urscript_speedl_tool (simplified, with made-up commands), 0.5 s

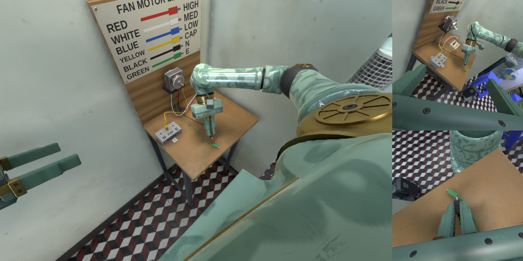R 58 496 367, 17 85 -49, -93 -3 -38, 10. L -268 272 145, 57 38 73, 81 -38 -44, 110. Base. Camera 556, 0 80 60, 100 0 0

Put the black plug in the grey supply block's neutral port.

right: speedl(in_tool([0.017, 0.080, -0.043, -0.01, -0.67, -0.16]), a=5)
right: rq_move(255)
left: speedl(in_tool([0.000, 0.000, 0.000, 0.00, 0.00, 0.00]), a=5)
left: rq_move(0)
set_base([0.000, 0.000, 0.000])
